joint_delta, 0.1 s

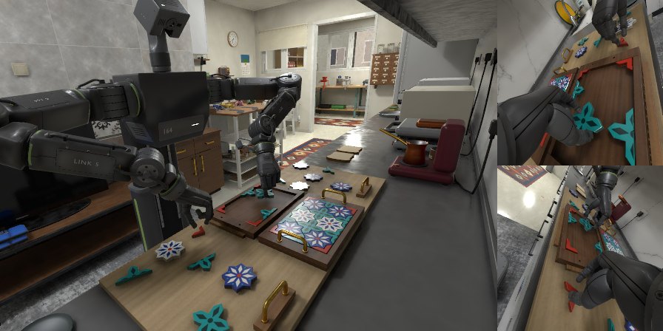R joints 91 72 -116 127 80 -33 -9, 393 -188 945, 0 0 -100, 45 89 0, 9, tips 12 24 104, 13 54 105, 6 36 62, -8 34 55, -17 33 50. L joints 92 38 -115 122 45 -45 59, 441 33 954, 0 0 -100, -71 71 0, 18, tips 11 -18 105, 13 -60 105, 6 -36 58, -9 -35 51, -18 -34 47. Torso joints 776. Base. Camera 844 -537 1294, -59 73 -34, 79 61 -5

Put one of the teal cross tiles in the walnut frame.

R485494495492484515503501t500500500i500500501m500500499r500500499l500500500 L486498498492488505501485t500495499i501506499m500500501r500500500l500500500 B500500500
